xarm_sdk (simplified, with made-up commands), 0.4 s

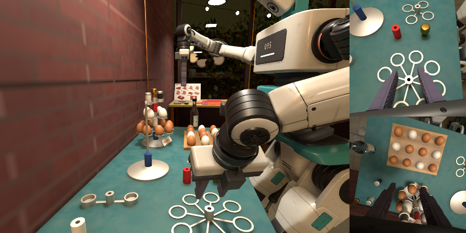R 441 -280 308, 0 0 -100, 0 100 0, 56. L 402 310 74, 7 -57 -82, -99 -14 0, 45. Base. Camera 483 698 339, 1 -98 -21, -100 0 -1
right.set_servo_cartesian([440.8, -280.2, 308.1, -179.7, -0.1, 180.0])
right.set_gripper_position(375)
left.set_servo_cartesian([402.3, 310.2, 73.9, 179.7, -35.0, -82.0])
left.set_gripper_position(301)
base.move(0.0, 0.0, 0.0)

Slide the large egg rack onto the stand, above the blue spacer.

right.set_servo_cartesian([440.8, -280.1, 308.1, -179.7, -0.1, 180.0])
left.set_servo_cartesian([402.6, 309.0, 67.8, 179.7, -35.0, -82.1])
base.move(-0.1, 0.0, 0.0)
